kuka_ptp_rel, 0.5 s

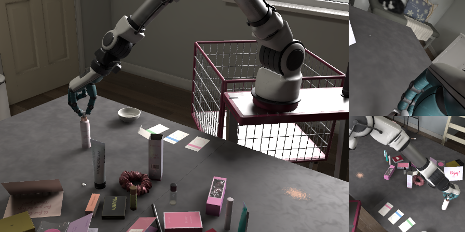R joints 69 38 -22 104 74 11 -66, 336 -769 134, 0 0 -100, 5 -100 0, 8, tips 15 34 124, 24 57 126, 6 56 126, -10 41 58. Camera 1534 -700 698, -88 16 -44, 17 99 3

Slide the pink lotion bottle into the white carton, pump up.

PTP_REL {A1 -10.27, A2 -4.36, A3 -14.77, A4 -2.96, A5 -15.47, A6 11.57, A7 16.13}
GRIP(0.0)
SET_thumb({thumb_x 0.9, thumb_y 3.5, thumb_z -1.0})
SET_index({index_x 0.5, index_y -1.2, index_z 0.3})
SET_middle({middle_x 0.2, middle_y -1.3, middle_z -0.8})
SET_ring({ring_x 0.0, ring_y 1.5, ring_z -1.9})
